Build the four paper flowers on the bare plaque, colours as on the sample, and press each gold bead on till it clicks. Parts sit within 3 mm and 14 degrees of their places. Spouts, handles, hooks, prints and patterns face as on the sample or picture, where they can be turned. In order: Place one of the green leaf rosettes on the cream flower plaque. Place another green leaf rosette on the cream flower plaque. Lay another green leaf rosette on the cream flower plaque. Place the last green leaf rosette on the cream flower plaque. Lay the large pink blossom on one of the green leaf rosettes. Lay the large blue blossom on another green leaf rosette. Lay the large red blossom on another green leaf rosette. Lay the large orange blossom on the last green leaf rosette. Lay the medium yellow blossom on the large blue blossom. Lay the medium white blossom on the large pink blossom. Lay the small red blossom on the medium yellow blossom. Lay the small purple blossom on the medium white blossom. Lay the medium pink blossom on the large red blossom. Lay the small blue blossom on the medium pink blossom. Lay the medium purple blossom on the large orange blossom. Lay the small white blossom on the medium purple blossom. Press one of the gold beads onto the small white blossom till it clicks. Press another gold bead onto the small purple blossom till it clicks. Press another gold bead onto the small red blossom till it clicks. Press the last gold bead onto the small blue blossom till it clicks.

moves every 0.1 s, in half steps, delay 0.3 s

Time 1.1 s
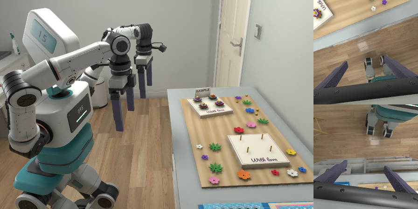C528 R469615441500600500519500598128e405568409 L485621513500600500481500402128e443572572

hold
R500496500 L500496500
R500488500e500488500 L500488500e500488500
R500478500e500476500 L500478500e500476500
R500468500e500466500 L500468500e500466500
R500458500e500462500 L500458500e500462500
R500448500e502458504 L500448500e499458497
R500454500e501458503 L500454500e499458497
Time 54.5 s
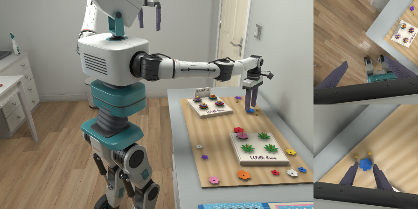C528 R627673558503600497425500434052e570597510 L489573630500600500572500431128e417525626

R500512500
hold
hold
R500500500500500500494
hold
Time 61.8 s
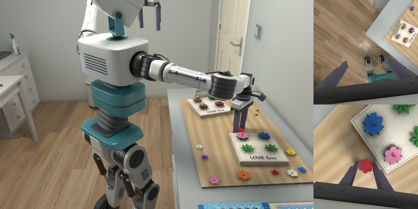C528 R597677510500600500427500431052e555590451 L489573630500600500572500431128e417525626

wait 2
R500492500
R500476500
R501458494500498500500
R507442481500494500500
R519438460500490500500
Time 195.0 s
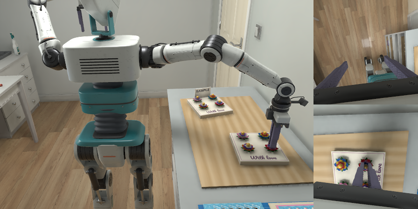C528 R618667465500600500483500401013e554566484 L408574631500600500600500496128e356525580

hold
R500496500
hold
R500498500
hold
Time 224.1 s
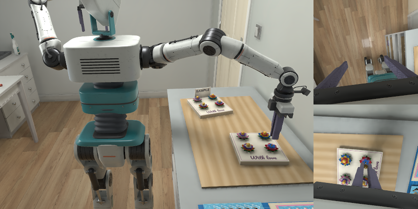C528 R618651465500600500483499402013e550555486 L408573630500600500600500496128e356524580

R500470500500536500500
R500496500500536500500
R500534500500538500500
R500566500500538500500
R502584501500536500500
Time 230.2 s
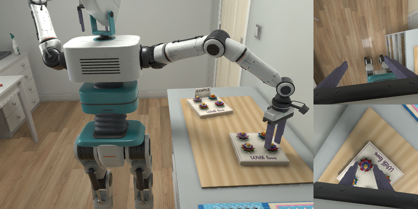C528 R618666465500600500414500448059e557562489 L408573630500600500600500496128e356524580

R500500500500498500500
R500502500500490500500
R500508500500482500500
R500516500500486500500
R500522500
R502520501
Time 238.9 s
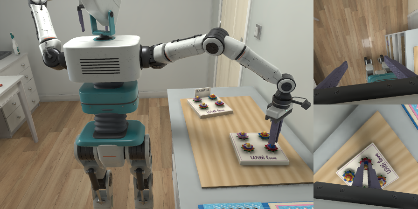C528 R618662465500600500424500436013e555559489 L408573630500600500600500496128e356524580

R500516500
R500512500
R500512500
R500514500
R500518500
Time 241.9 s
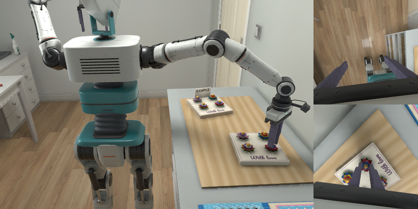C528 R618666465500600500424500436024e556562488 L408573630500600500600500496128e356524580

hold
R500486500
R500470500500500500539e490486497
R500448500
R498430499
R500418500
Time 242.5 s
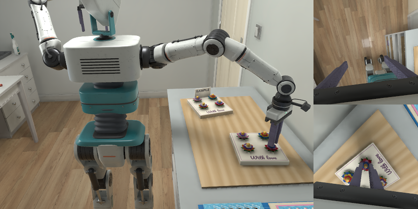C528 R618663465500600500424500435021e555560488 L408573630500600500600500496128e356525580

R500416500
R500430500
R500450500
R500476500
R500494500
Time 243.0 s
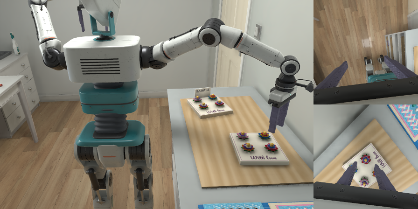C528 R618642465500600500424500435060e551550490 L408573630500600500600500496128e356525580

hold
hold
hold
hold
hold
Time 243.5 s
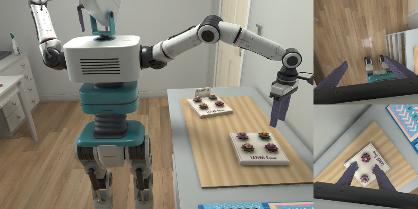C528 R618639465500600500424500435060e551549491 L408573630500600500600500496128e356525580

hold
hold
hold
hold
hold
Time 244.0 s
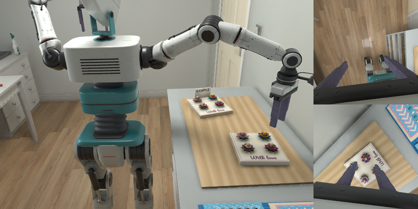C528 R618639465500600500424500435060e551549491 L408573630500600500600500496128e356525580

done
